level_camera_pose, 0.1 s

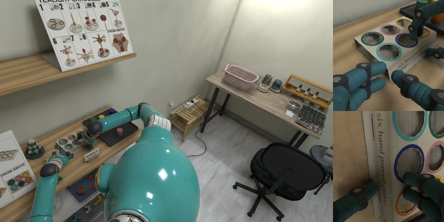R -323 981 875, -38 87 32, -69 -50 53, 31, tips 0 -22 144, 12 26 146, -12 26 146. L -388 952 758, -11 51 85, 99 -1 13, 6, tips 0 12 145, 12 -11 147, -12 -11 147. Base. Camera 1807, 11 60 79, 98 -17 0
R419745469462587532431450553031t500500500i500500500m500500500 L403738440489551585599499513006t500500500i500500500m500500500 B500500500

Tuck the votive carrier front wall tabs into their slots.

R420746468460586533432448552028t500499501i500497500m500497500 L403738440489551585599500513006i500500501m500499500
